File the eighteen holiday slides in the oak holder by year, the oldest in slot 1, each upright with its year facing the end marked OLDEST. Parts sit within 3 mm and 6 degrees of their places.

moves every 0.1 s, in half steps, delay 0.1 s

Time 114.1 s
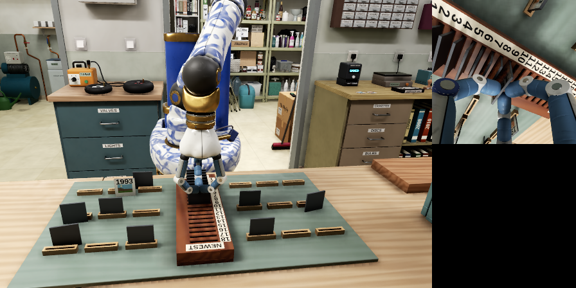C522 R493588393498600494514494401007t500486632i509506631m491505632e509489469

R530486482500500498500t500493500e516512496
R558490465
R588496447
R603498435500500498500
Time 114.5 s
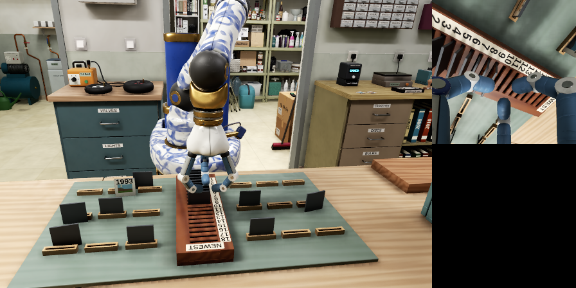C522 R502585388499600494514494401026t500478632i518510632m482510632e514494466

R607506434
R596514442
R567518459498502498500
R535516477
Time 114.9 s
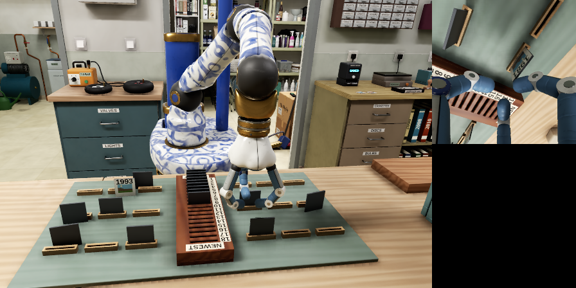C522 R523587376499600495514495401026t500478632i518511632m482510632e521505458

R513508490
hold
R500500500
R500500500500500498500
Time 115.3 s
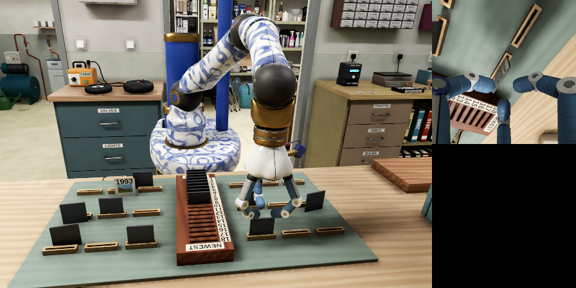C522 R526589374500600494513494401026t500478632i518511632m482510632e521506457

hold
Rt500503500i498499500m502499500
R500502502t500505500i496497500m504498500
R500508502
